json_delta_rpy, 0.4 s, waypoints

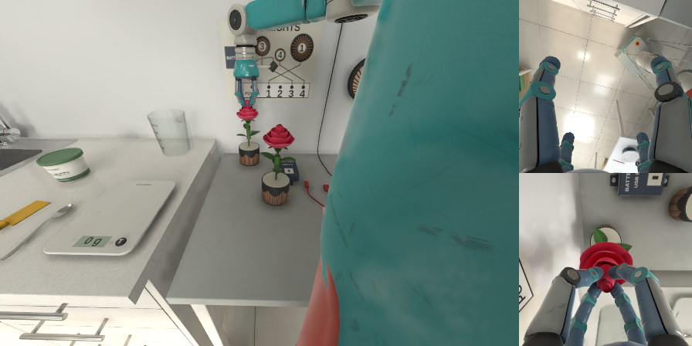R 481 -604 1087, -1 -1 -100, 26 97 -1, 14, tips 0 -13 123, 14 0 123, 0 15 123, -14 0 123. L 412 214 1366, 0 0 -100, 0 -100 0, 126, tips 0 73 123, 73 0 123, 0 -73 123, -73 0 123. Base. Head -59 34. Camera 121 -76 1225, 42 -71 -57, -86 -51 0

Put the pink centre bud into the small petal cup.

{"right": {"position": {"x": 0.6, "y": -0.6, "z": -5.7}, "grip": 0.00, "thumb": {"thumb_x": 0.0, "thumb_y": 5.4, "thumb_z": -2.3}, "index": {"index_x": -6.4, "index_y": 0.0, "index_z": -2.9}, "middle": {"middle_x": 0.0, "middle_y": -8.1, "middle_z": -3.1}, "ring": {"ring_x": 7.4, "ring_y": 0.0, "ring_z": -3.1}}, "left": {"position": {"x": 0.1, "y": -0.1, "z": 0.0}}, "base": {"forward": 0.0, "left": -0.1, "turn_left": 0.0}}
